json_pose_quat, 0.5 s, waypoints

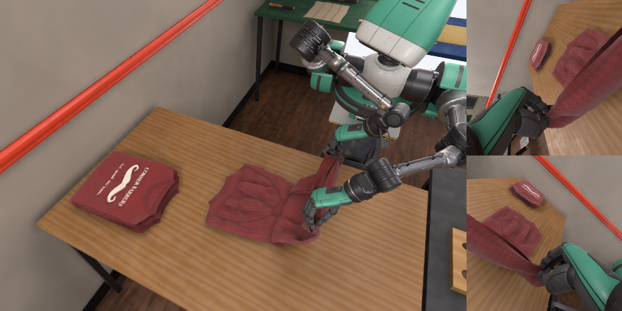R 406 -56 1027, 0 0 -100, 0 -100 0, 0, tips 17 44 122, 22 60 125, 4 57 124, -12 53 122, -28 55 109. L 671 -59 1022, 37 1 -93, -2 100 0, 2, tips 15 -42 123, 21 -60 126, 4 -58 126, -12 -52 121, -28 -55 109. Base. Camera 1130 -73 1746, -60 -31 -74, -43 90 -3
{"right": {"position": [0.406, -0.056, 1.027], "rotation": [0.001, -1.000, 0.001, -0.002], "gripper": 0.000, "thumb": [0.017, 0.044, 0.122], "index": [0.022, 0.060, 0.125], "middle": [0.004, 0.057, 0.124], "ring": [-0.012, 0.053, 0.122], "little": [-0.028, 0.055, 0.109]}, "left": {"position": [0.671, -0.059, 1.022], "rotation": [0.190, -0.012, 0.982, 0.003], "gripper": 0.002, "thumb": [0.015, -0.042, 0.123], "index": [0.021, -0.060, 0.126], "middle": [0.004, -0.058, 0.126], "ring": [-0.012, -0.052, 0.121], "little": [-0.028, -0.055, 0.109]}, "base": [0.000, 0.000, 0.000]}

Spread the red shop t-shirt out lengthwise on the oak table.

{"right": {"thumb": [0.020, 0.069, 0.108], "index": [0.020, 0.041, 0.117], "middle": [0.005, 0.049, 0.120], "ring": [-0.012, 0.054, 0.122], "little": [-0.028, 0.056, 0.109]}, "left": {"position": [0.671, -0.060, 1.022], "gripper": 0.000, "thumb": [0.017, -0.054, 0.119], "index": [0.020, -0.049, 0.122], "middle": [0.005, -0.053, 0.123], "ring": [-0.012, -0.053, 0.121]}, "base": [0.000, 0.019, 0.000]}
